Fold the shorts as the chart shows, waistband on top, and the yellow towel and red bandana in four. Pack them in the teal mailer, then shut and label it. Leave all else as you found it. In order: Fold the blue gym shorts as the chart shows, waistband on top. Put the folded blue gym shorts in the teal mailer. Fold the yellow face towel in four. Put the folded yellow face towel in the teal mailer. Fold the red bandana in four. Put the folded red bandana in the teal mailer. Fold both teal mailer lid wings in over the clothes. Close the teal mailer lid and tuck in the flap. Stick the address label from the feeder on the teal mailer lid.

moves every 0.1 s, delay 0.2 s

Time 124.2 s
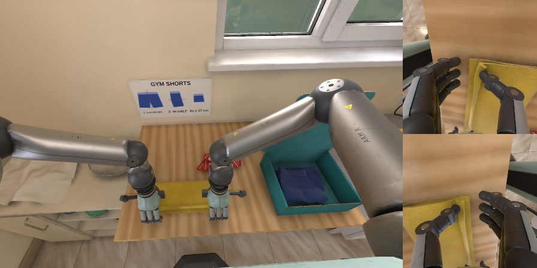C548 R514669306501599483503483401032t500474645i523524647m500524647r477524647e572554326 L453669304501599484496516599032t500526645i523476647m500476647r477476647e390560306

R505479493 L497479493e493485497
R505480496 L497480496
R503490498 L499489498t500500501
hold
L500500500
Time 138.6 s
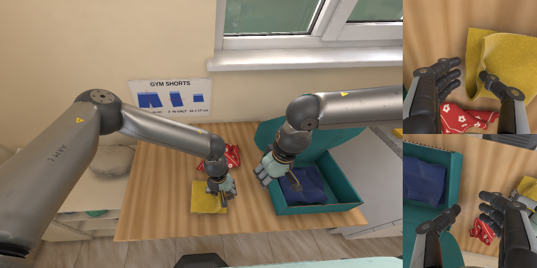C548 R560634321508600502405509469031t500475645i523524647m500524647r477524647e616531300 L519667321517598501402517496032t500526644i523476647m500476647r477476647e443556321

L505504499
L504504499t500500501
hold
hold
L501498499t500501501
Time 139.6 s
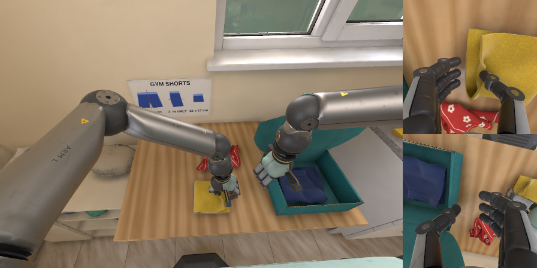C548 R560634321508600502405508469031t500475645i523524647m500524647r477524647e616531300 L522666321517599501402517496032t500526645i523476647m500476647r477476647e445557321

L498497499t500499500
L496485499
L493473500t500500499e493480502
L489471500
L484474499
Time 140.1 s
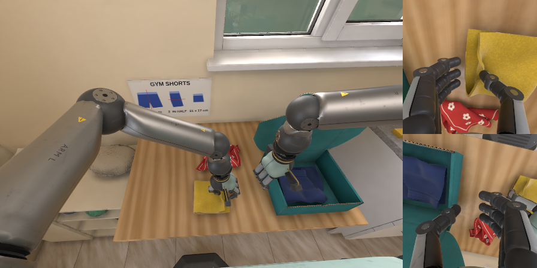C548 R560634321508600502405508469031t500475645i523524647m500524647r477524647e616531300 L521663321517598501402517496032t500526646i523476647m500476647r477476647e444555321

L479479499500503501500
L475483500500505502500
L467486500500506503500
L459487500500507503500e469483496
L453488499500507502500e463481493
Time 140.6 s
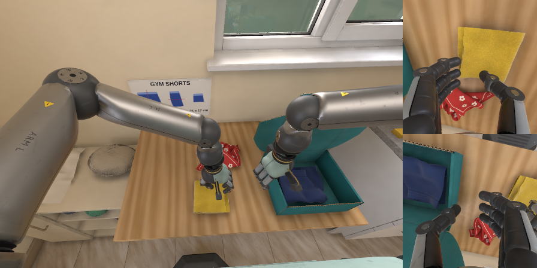C548 R560634321508600502405509469031t500475645i523524647m500524647r477524647e616531300 L512650322516599501401516500032t500526645i523476647m500476647r477476647e434544321

L450488499500506502500
L448490498500506503500
L447492499500506503500
L449493499500506502500e462490484
L452494499500507502500e466490483
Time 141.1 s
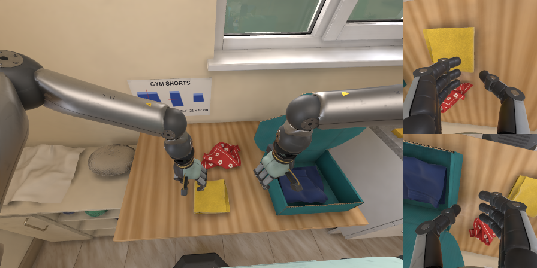C548 R560634321508600502405509469031t500475645i523524647m500524647r477524647e616531300 L487643322511599499401511512032t500526645i523476647m500476647r477476647e414535317

L454495499500507503500e469491483
L457496498500506503500e470493482
L458496499501506502500e473494481
L459497499501507502500
L459496499501507503500
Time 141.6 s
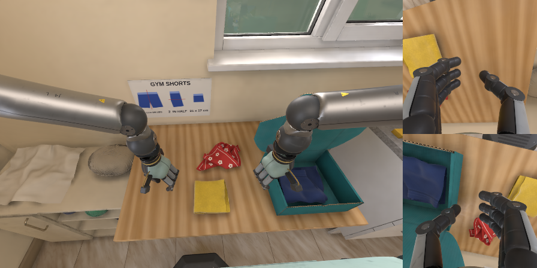C548 R560634321508600502405509469031t500475645i523524647m500524647r477524647e617531300 L461641322507600498403507525032t500526645i523476647m500476647r477476647e394530307

L459497498501507503500e471508478
L460498498501507503500
L460498498501506503500
L461498499501506502500e477508476
L464499499500506502500e479512478
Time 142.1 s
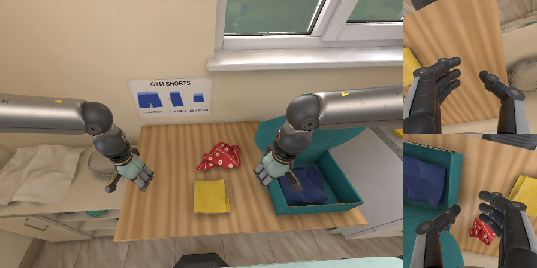C548 R560634321508600502405509469031t500475645i523524647m500524647r477524647e617531300 L438640322503600499407503537032t500526645i523476647m500476647r477476647e378531294

R500499499 L478499499500504502500
hold
L500499499
hold
R497500499
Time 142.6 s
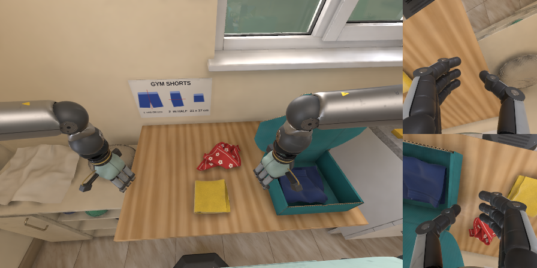C548 R560634321508600503405509469031t500475645i523524647m500524647r477524647e617531300 L424639322500600500411500545032t500526645i523476647m500476647r477476647e370534285

R479502498501503499500
R461504498501505498500
R453506498500505498500
R453507498500505498500e448500533
R457508497500506498500e448503528 L500500499
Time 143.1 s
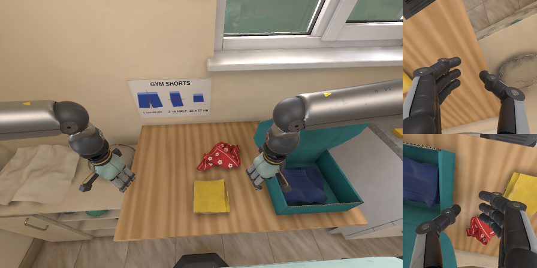C548 R551635321510599503404510473031t500475645i523524647m500524647r477524647e607531308 L423639322500600500411500545032t500526645i523476647m500476647r477476647e369534285

R460508496501506498500e448499522
R463509496501505498500e448495517
R465509498501505498500e453500513
R467511498500505499500e459508510
R469511498500505499500
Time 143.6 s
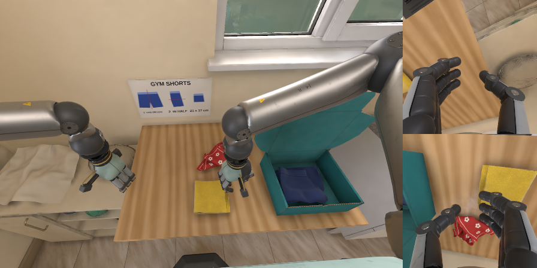C548 R528640320515599502403515483031t500475645i523524647m500524647r477524647e579530322 L424639322500600500411500545032t500526645i523476647m500476647r477476647e369534285

R473511499501504499500
R475512498501503499500
R475514498500503499500
R476515498500503499500
R477516498500502499500
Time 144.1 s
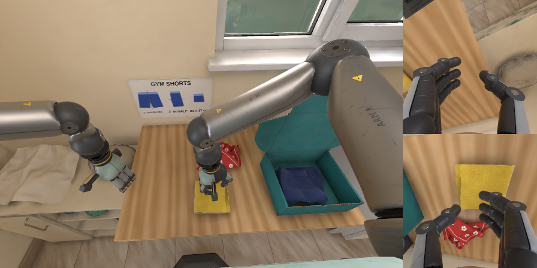C548 R512647320518598502402519491031t500475645i523524647m500524647r477524647e558536327 L424639322500600500411500545032t500526645i523476647m500476647r477476647e370534285

R479516498500502499500
R481517498501503499500
R483518498501503499500t500499500m500501500
R485519499500503499500
R488518499e481512497
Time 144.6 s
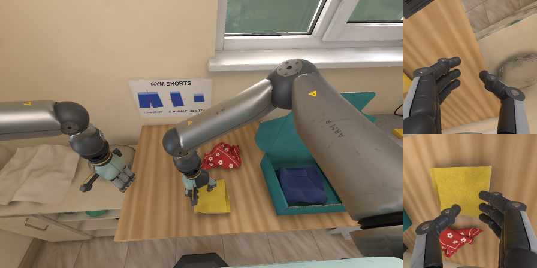C548 R499656320522598501402522496031t500475645i523524647m500524647r477524647e543545327 L424639322500600500411500545032t500526645i523476647m500476647r477476647e370534285

R493511498501501500500e487507498
R498502499
hold
hold
hold
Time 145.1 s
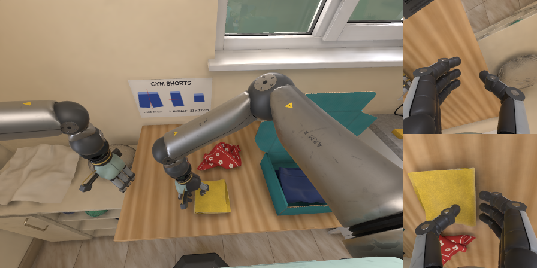C548 R493663320523597500403523500033t500474645i523524647m500525647r477524647e535550325 L424639322500600500411500545032t500526645i523476647m500476647r477476647e370534285

hold
hold
R502500500
hold
hold
hold
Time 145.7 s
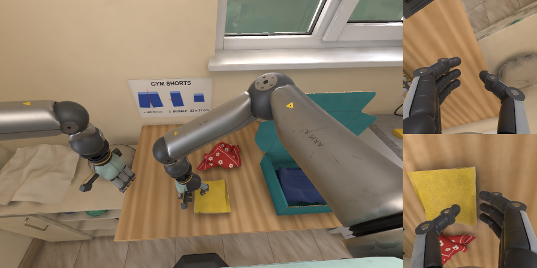C548 R493663320523597500403523500033t500474645i523524647m500525647r477524647e536550325 L424639322500600500411500545032t500526645i523476647m500476647r477476647e370534285

R504505499500501501500
R506511499500501502500
R506512500500501503500
R504510500500501503500
R503508499
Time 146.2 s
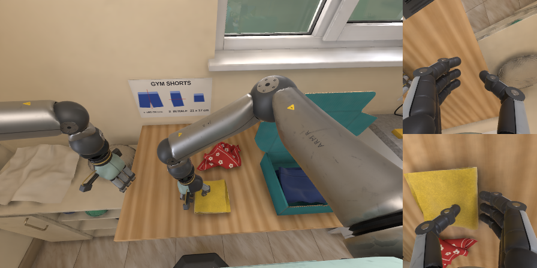C548 R495666320521598500402521501033t500474645i523524647m500525647r477524647e537552326 L424639322500600500411500545032t500526645i523476647m500476647r477476647e370534285

R501508499
R501507499
R501505499t500502500i500498500m500498500r500498500
R502502499500500499500t500503499
R504501499500500498500t500507498i500496499m500496499r500497499
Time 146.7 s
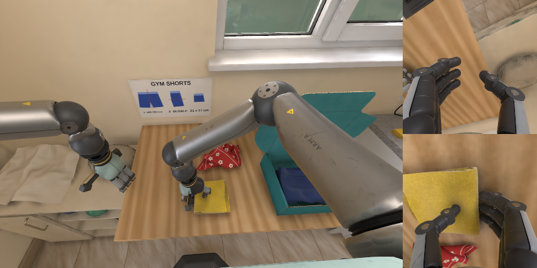C548 R495671320519598500402519501033t500474645i523524647m500524647r477524647e539555326 L424639322500600500411500545032t500526645i523476647m500476647r477476647e370534285

R504501499500500497500t500511497i500494499m500495499r500495499
R504501499500500496500t500511497m500495498
R503501499500500495500i500496499m500496499r500495499
R503501499500500495500t500508498i500496499m500496499r500496499
R503501499500500494500r500496499
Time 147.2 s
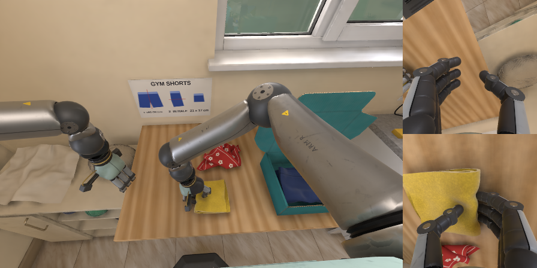C548 R497671320525597500403525501021t500481643i523519646m500520645r477520646e536555325 L424639322500600500411500545032t500526645i523476647m500476647r477476647e370534285

R503501499500500494500m500497500
R503501499500500494500t500506499i500498500m500497500r500497500
R504501499500500494500i500498500
R504501499500500493500i500498500m500496500r500497500
R503501499500500493500t500506498i500498500r500497500
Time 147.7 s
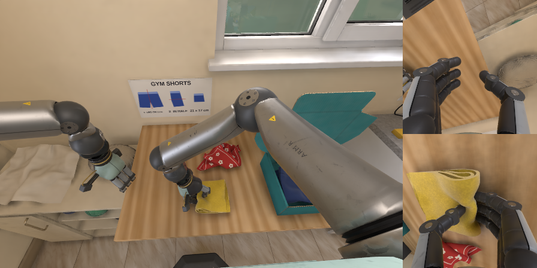C548 R498671320535594500406535501016t500484643i523516645m500518645r477517645e529557323 L424639322500600500411500545032t500526645i523476647m500476647r477476647e370534285

R503501499500500493500t500507498i500498500m500496500r500497500
R502501499500500493500i500498500r500497500
R502501498i500498500m500497500
Rt500507498i500497500m500497500r500497500
Rm500497500
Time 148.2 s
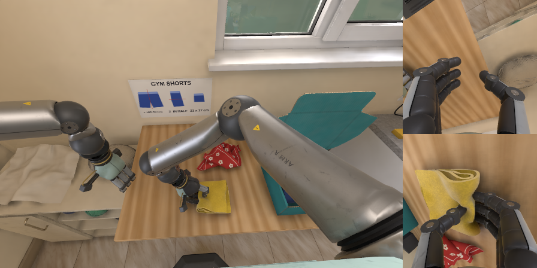C548 R498671320546589499411547501012t500485643i523514645m500515645r477514645e520559319 L424639322500600500411500545032t500526645i523476647m500476647r477476647e370534285

Rm500496500
Rt500507497i500497499r500497499
Rt500508497
Rm500496499
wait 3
R503495499
R505489500500500502500e506489505
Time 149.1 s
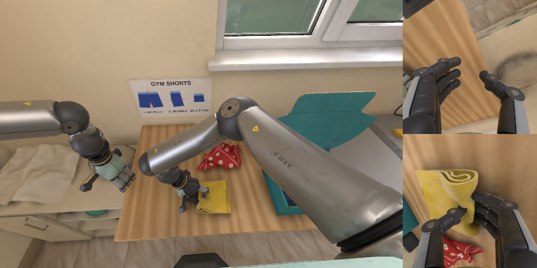C548 R498671320547588499412547501010t500486643i523512645m500514645r477511645e520560319 L424639322500600500411500545032t500526645i523476647m500476647r477476647e370534285

R507485500e508480505
R509483500500499502500r500498500e506476505
R509481500500499502500i500498499e510478505
R510479501500499503500e516478507
R512475502m500495499e517475506
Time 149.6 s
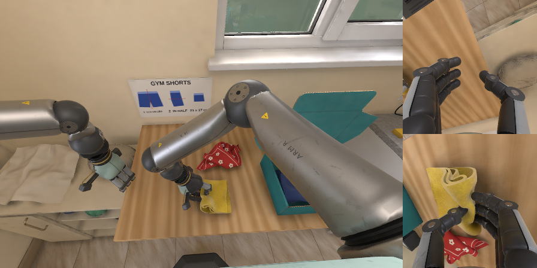C548 R501664321544590500410544500009t500487643i523512645m500514646r477511645e523551321 L424638322500600500411500545032t500526645i523476647m500476647r477476647e370534285

R514472502500499502500e515468503
R517469501499499502500i500498500e519465502
R519463502500499502500t500507498e524463501
R521462501500499502500e524458497
R523461502500498502500i500497499e525458494
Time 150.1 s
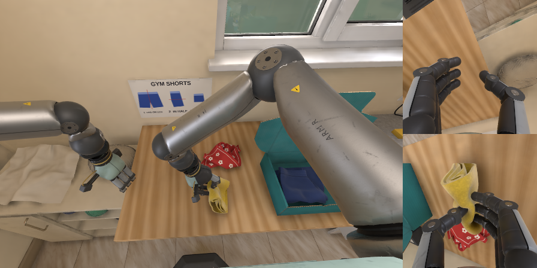C548 R508649322540592501408540498009t500487643i523511645m500514646r477511645e532536323 L424639322500600500411500545032t500526645i523476647m500476647r477476647e370534285

R525463502t500507497r500497499e530465494
R526466503499499502500e534472494
R528471503499499502500t500507497i500497499m500494498
R529477503500499502500
R532483504
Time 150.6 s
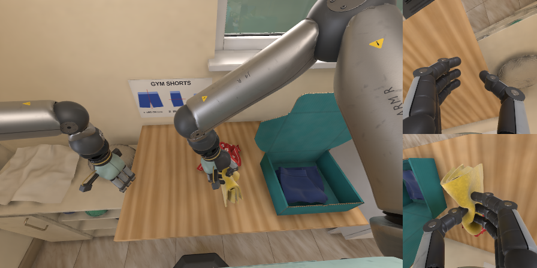C548 R521629324535594502407535496008t500488643i523511645m500514646r477510645e549515320 L424639322500600500411500545032t500526645i523476647m500476647r477476647e370534285

R536486505
R540488505e534489490
R543488505e536488487
R547489506
R549491506
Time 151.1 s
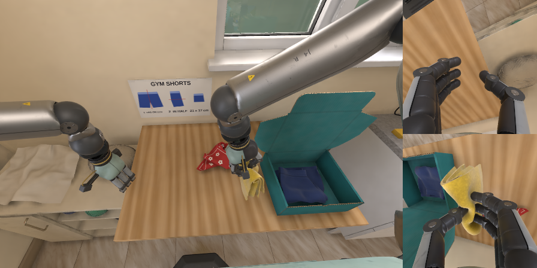C548 R540621326534594502406534495008t500488643i523510645m500514646r477510645e569507316 L424639322500600500411500545032t500526645i523476647m500476647r477476647e370534285

R550492506
R550493506e538498481
R549495506e537502480
R547497505e538509481
R545499504500500498500
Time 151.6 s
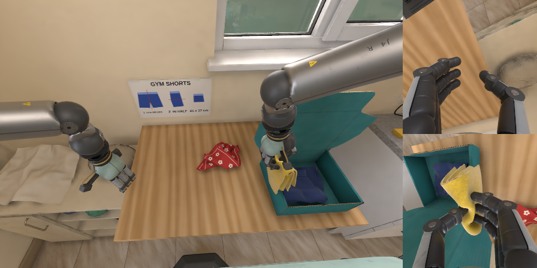C548 R566617330534594502406534495008t500488643i523510645m500514646r477510645e593504305 L424639322500600500411500545032t500526645i523476647m500476647r477476647e369534285

R544501504501500497500
R544505504501500497500
R543507503500500497500
R544510503500500497500e525520487
R543513503501500497500e528527486
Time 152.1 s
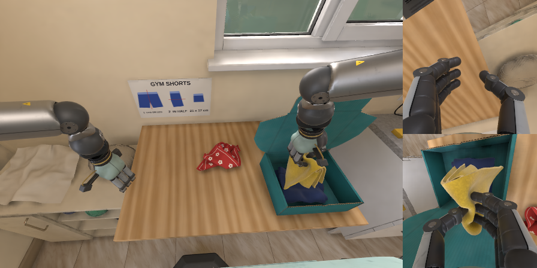C548 R591619332536593502407536495008t500488643i523510645m500514646r477510645e611509295 L424639322500600500411500545032t500526645i523476647m500476647r477476647e369534285

R543516502501500497500e525528487
R543517503501500497500e521526487
R542519502500500497500e518526488
R538519502500500497500e515523489
R523511501e507513495
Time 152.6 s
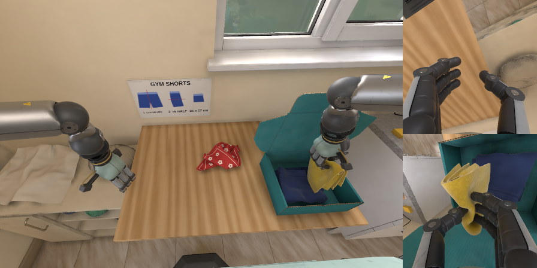C548 R615627334540591502409540495008t500488644i523510645m500514646r477510645e625523286 L423639322500600500411500545032t500526645i523476647m500476647r477476647e369534285

R508503499e502502498
Rm500494499
hold
hold
hold
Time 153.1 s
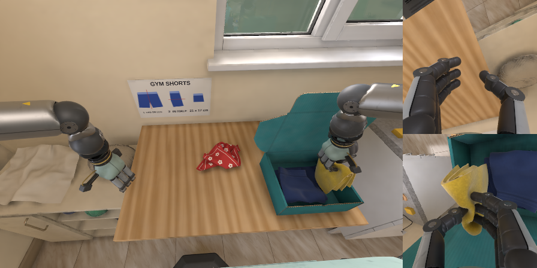C548 R624632334542591502409542495008t500488644i523510645m500514646r477510645e629529283 L423639322500600500411500545032t500526645i523476647m500476647r477476647e369534285

R498499500
Rt500508497
R498498499
Ri500497499
hold
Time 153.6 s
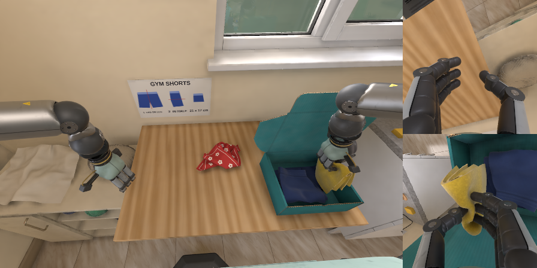C548 R623631335542591502409542495008t500488644i523510645m500514646r477510645e629529283 L423639322500600500411500545032t500526645i523476647m500476647r477476647e369534285

hold
hold
hold
hold
hold
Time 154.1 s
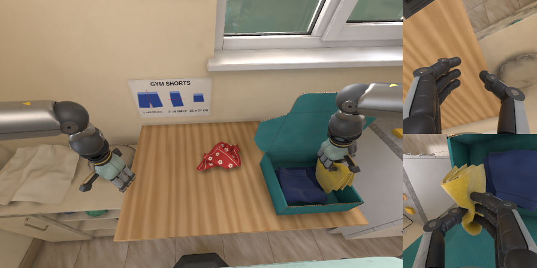C548 R623631335542591502409542495008t500488644i523510645m500514646r477510645e629529283 L424639322500600500411500545032t500526645i523476647m500476647r477476647e369534285

hold
hold
hold
hold
hold
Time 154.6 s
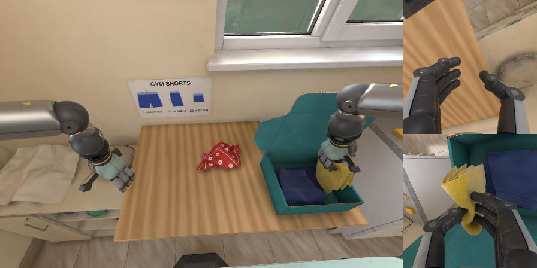C548 R623631335542591502409542495008t500488644i523510645m500514646r477510645e629529283 L424639322500600500411500545032t500526645i523476647m500476647r477476647e369534285

R499508499501499498500
R498517500501499497500
R498519500500500497500
R497516500500501497500m500494498
R493513499501500497500
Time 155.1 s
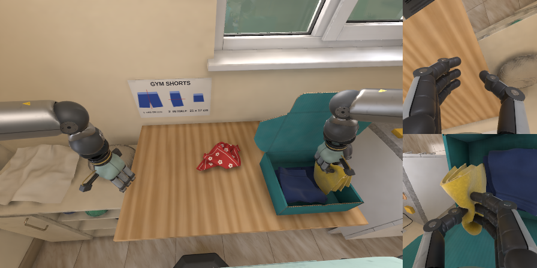C548 R623636335545589503411545495008t500488644i523510645m500514646r477510645e628530286 L423639322500600500411500545032t500526645i523476647m500476647r477476647e369534285

R488511498501500497500
R482510497500500497500
R478509497500500497500
R477509498500500497500
R477509498500500497500
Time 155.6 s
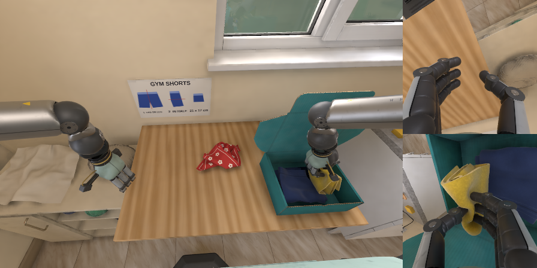C548 R617643335550586503414550495008t500488644i523510645m500514646r477510645e621532295 L423639322500600500411500545032t500526645i523476647m500476647r477476647e369534285

R478510497
R480511497500500499500
R482512497500500498500e477507520
R482513498
R483513498501500499500
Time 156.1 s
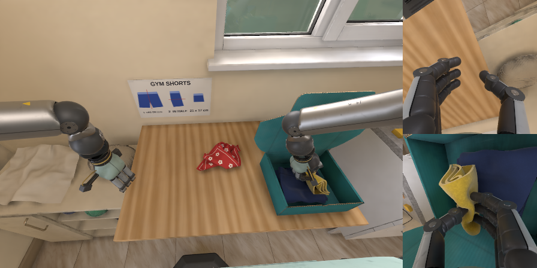C548 R605649334554584502416554496008t500488644i523510645m500514646r477510645e611535307 L424639322500600500411500545032t500526645i523476647m500476647r477476647e369534285

R486513498501500499500
R489512498500500499500
R491510498
R493510499
R494510499500500499500
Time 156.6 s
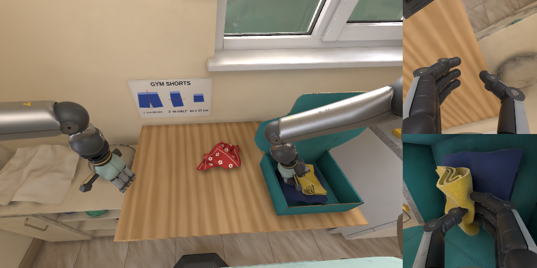C548 R598657334556583503417556496008t500488644i523510645m500514646r477510645e601541315 L424639322500600500411500545032t500526645i523476647m500476647r477476647e369534285

R495509498
R497508498
R499505499
hold
hold
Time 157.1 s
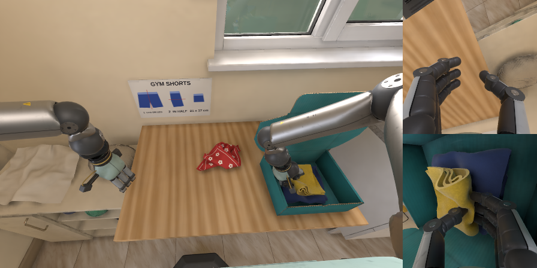C548 R595662333557582503418557496008t500488644i523509645m500514646r477510645e597546318 L424639322500600500411500545032t500526645i523476647m500476647r477476647e369534285

hold
R500499499
hold
R501499499
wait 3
R500499499500500499500
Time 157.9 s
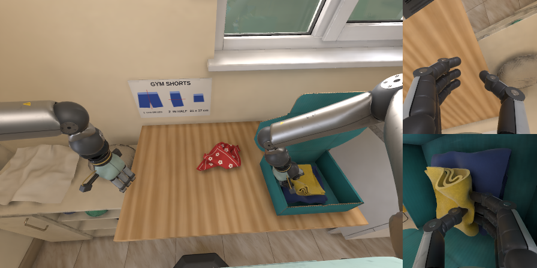C548 R595662334557582503418557496008t500488644i523509645m500514646r477510645e597546318 L424639322500600500411500545032t500526645i523476647m500476647r477476647e369534285

R500499499500500500500
R499499499500500503500
R499498499500500506500
R498498498500500508500t500506498i500499500m500495499r500499500
R498498499500500509500t500500499i500503501m500499500r500502501
R498498499500500509500t500495500i500506501m500502500r500505501
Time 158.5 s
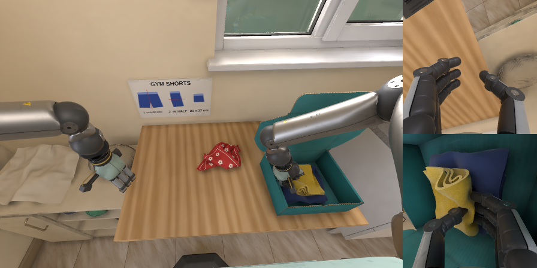C548 R595662333553584502416554496008t500488644i523509645m500514646r477510645e600545316 L424639322500600500411500545032t500526645i523476647m500476647r477476647e369534285

R497498499500500508500t500496501i500505501m500501500r500504501
R497498500499500508500t500493501i500507501m500504500r500507501e519502486
R498498499499500508500t500496501i500503501m500502500r500503501
R498498498500500508500t500492500i500505500m500505499r500505500e518504485
R498498499500500508500t500498500i500501500m500501500r500501500
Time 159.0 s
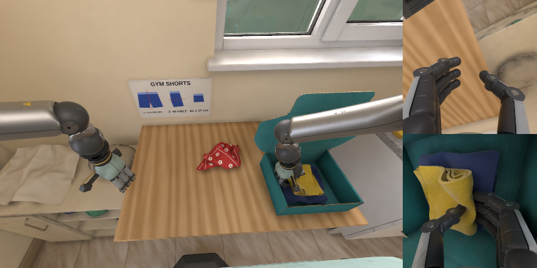C548 R593662333539592502408539495016t500483645i523516647m500516647r477515646e610543309 L424639322500600500411500545032t500526645i523476647m500476647r477476647e369534285

R498498499500500508500t500496500i500504500m500504500r500504500e518505483
R498498500500500508500t500499500i500502500m500501500r500502500
R498499499499500508500t500496500i500505500m500504500r500506500e515508485
R498498499500500508500t500495500i500506500m500506500r500506500
R499499498500500505500m500505500
